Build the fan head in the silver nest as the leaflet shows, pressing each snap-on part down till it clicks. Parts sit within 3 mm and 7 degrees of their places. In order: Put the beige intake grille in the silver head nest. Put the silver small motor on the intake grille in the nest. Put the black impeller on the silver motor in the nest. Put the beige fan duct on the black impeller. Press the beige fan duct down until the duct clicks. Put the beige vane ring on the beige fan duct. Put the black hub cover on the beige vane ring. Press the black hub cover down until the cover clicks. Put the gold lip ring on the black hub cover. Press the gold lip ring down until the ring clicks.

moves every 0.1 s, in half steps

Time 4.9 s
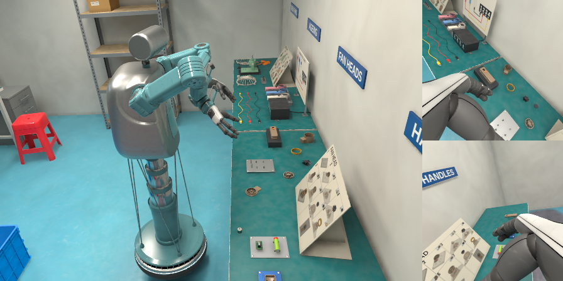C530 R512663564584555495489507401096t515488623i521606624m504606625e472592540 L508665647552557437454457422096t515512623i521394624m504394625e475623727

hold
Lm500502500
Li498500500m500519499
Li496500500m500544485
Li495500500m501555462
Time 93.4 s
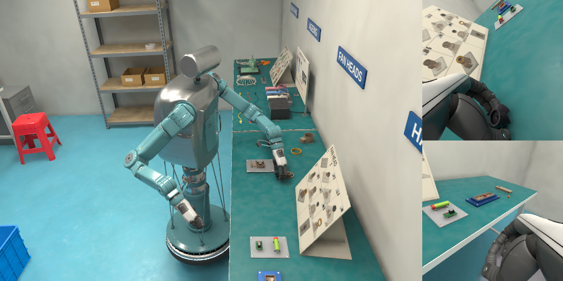C530 R470744503552584515527500404000t518539606i519551607m507544568e392709575 L567755598500600500470500595041t516482624i524426625m506425625e543709691

L499488502
hold
L500498500
Rt500501499i500499499
hold
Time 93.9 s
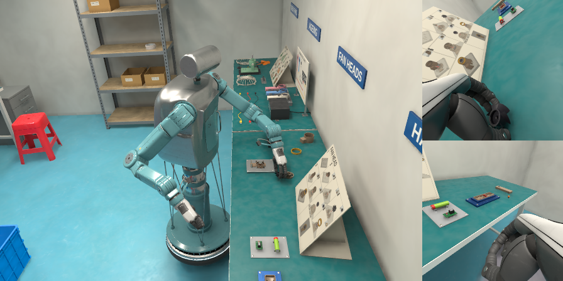C530 R470744503552584515527500404000t517539606i519551607m507544568e392709575 L567754598500600500470500595041t516482624i524426625m506425625e543708691

R505496504500498500500t500500499i500501500
R512488512499492497500t500494501i499508501m500500502
R522478523497484492500t500489499i498516500m500499504
R534468536496478489500t500486501i498517500
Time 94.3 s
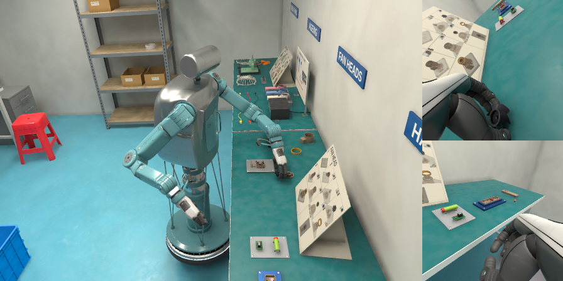C530 R474740507553583518535498406006t517532606i518562608m507543571e391708575 L567754598500600500470500595041t516482624i524426625m506425625e543708691

R543460544495472487500m500500503
R550456549493468486500m500501502
R553456548494466484500
R552460544494466484500
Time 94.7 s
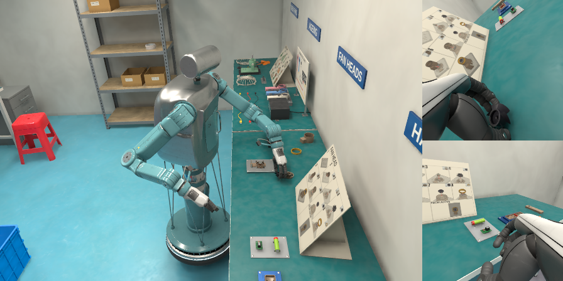C530 R483732516556579525552490415017t517524607i517570608m507543574e390706573 L567754598500600500470500595041t516482624i524426625m506425625e543708691

R553464542497466483500
R552466544501466483500i500499500
R553466547503466484500
R554466549501466483500
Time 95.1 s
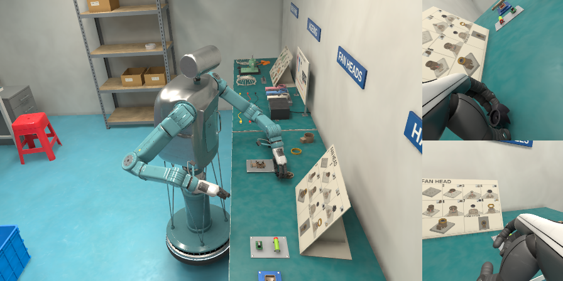C530 R494725526557573539570482431017t517524607i517569608m507544574e393706567 L567754598500600500470500595041t516482624i524426625m506425625e543708691

R555466552501466483500
R554468556503466484500
R554468556503466484500
R553468557504466482500
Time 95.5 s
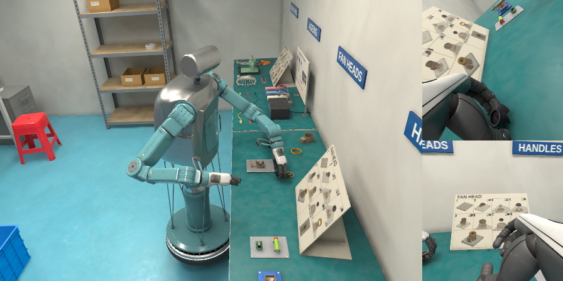C530 R506717538554565553582474449017t517524607i517569608m507544574e399709559 L567754598500600500470500595041t516482624i524426625m506425625e543708691

R553470557504468482500
R554474556503468484500
R555478552501466483500
R555480552501466483500
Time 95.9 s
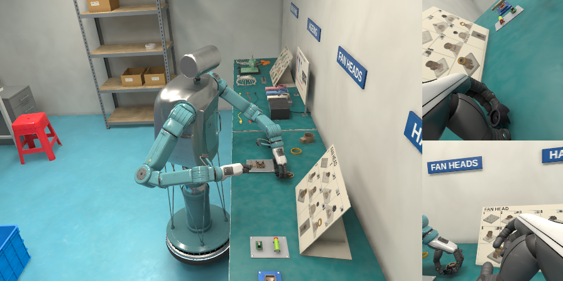C530 R517711551546558567588464470017t517524607i517569608m507544574e410713551 L567754598500600500470500595041t516482624i524426625m506425625e543708691

R555482552505468485500
R555484552507468485500
R556486550509466486500
R556488550510466487500
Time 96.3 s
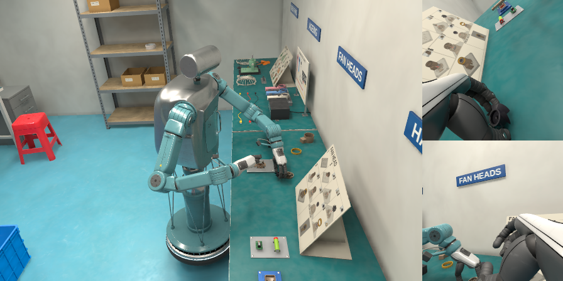C530 R528708562534551579589455490017t517524607i517569608m507544574e425717544 L567754598500600500470500595041t516482624i524426625m506425625e543708691

R554488549510468487500
R551492548509472486500
R542494539507476490500
R529496527505482494500
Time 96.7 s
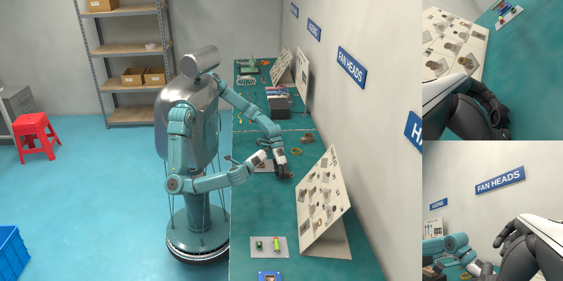C530 R539705573519542589585447507017t517524607i517569608m507544574e443721543 L567754598500600500470500595041t516482624i524426625m506425625e543708691

R517498515504490495500
hold
R500500500500500500500
hold
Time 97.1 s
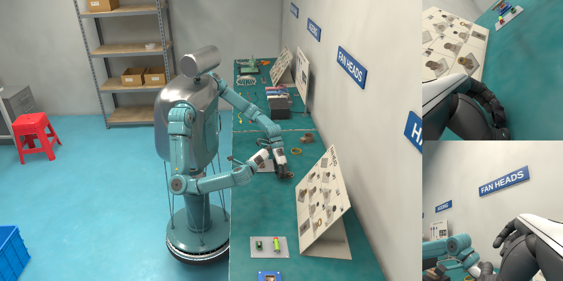C530 R540705574517541590584446509017t517524607i517569608m507544574e447721543 L567754598500600500470500595037t516479624i524427625m506427625e543708691

R500500500 Lt499490499i500506499m500505499
Lt500494499
Lt500496500i500503500m500504500
R501500503 Lt500496499m500505499
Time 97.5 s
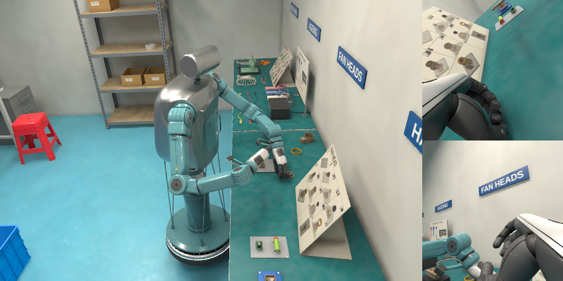C530 R540705574517541590584446509017t517524607i517569608m507544574e447721543 L567754598500600500470500595029t516474623i524432625m506429625e543708691

Lt500495499i500502500
Lt500494499i500503500m500506499
hold
Lt500493499i499503499
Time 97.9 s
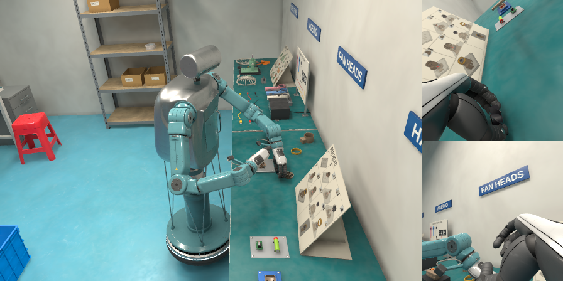C530 R541705575517541590584446509017t517524607i517569608m507544574e447722543 L567754598500600500470500595028t516474624i524433625m506430626e543708691

L500496500t500492499i499504499m500506498
L500482500t500491498
L501468503i500503500m500506498e512486508
L503466508495496502500e512490517
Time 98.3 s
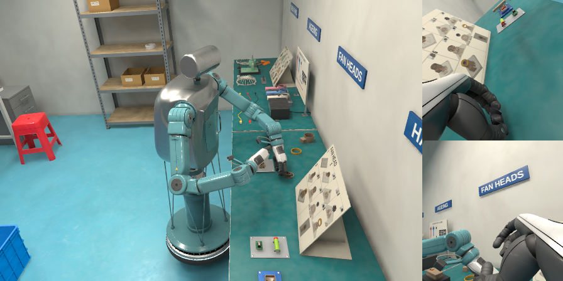C530 R540705575517541590584446509017t517524607i517569608m507544574e447722543 L567750598500600500470500595027t516474624i523434625m506430626e545707692

R502500501 L505470513489490504500
R505504504503504503500 L503478517482484510500
R508510510507506510500 L505482518477478511500
R510518520512510517500 L506486520473476512500
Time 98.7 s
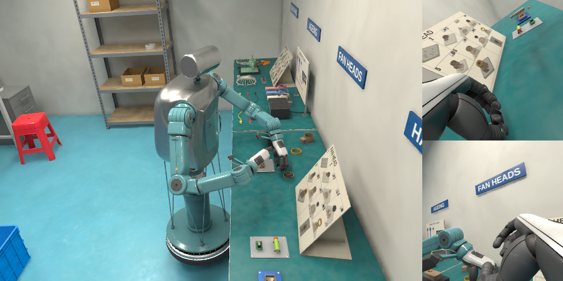C530 R542707576518539590586450505017t517524607i517569608m507544574e447722544 L568745601494599485457511590027t516474624i524434625m506430626e544709699

R516522527514514522500 L507488523473474512500
R521526532517518525500 L506490525473474512500
R523530532518518528500 L504490524473476512500
R523530532520518529500 L504490524474476514500
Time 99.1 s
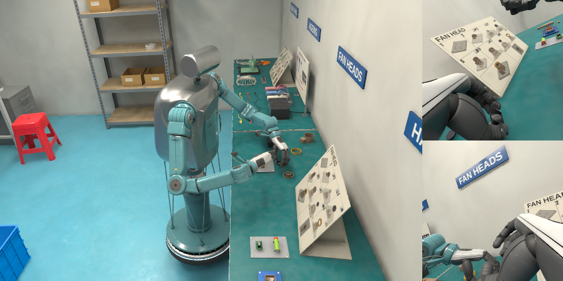C530 R546712583522531593594468489017t517524607i517569608m507544574e444724546 L569742606491593464440523577027t516474624i524434625m506430626e538715709

R521528532520518529500 L504490524474476512500
R520528533519520526500 L504490524473474512500
R520530533519520526500 L504490524473474512500
R522530534518518528500 L504490524474476512500
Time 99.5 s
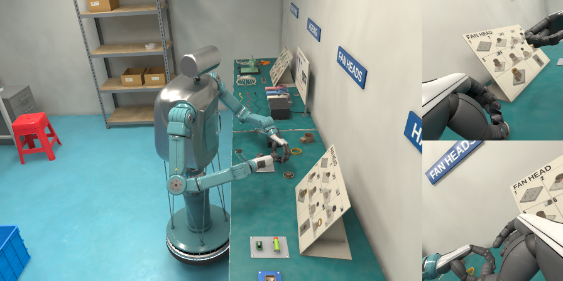C530 R551718590529523593596490472017t517524607i517569608m507544574e443725548 L570739610491583445425530559027t516474624i524434625m506430626e530722716

R523528532520518529500 L504492524474476512500
R523528532520518529500 L504492524473474512500
R522528534520518529500 L503490523473474512500
R522528534518518528500 L503490521473476512500
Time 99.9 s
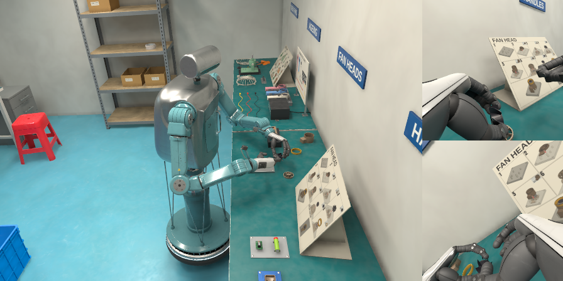C530 R556724597537516592591514461017t517524607i517569608m507544574e445728553 L571737615495570429413532538027t516474624i524434625m506430626e519728719

R521528532518520528500 L503492521473476512500
R520530533520520529500 L503492521473474512500
R520528533520520529500 L503490523474474512500
R522528534518518528500 L502490521474474512500
